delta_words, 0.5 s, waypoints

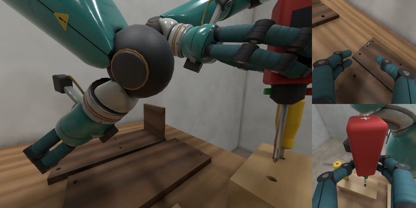R 170 -33 142, 71 41 -57, -61 -3 -79, 35, tips 0 -24 143, 12 28 147, -12 29 147. L -182 115 206, -71 60 37, 33 -18 93, 54, tips 0 36 145, 12 -35 147, -12 -35 147. Base. Camera 201, 0 14 99, 100 0 0

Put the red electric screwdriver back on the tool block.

R down 30 cw 1 close 15t500534483i500467487m500469488 L close 1t500500500i500500500m500499500 B500500500
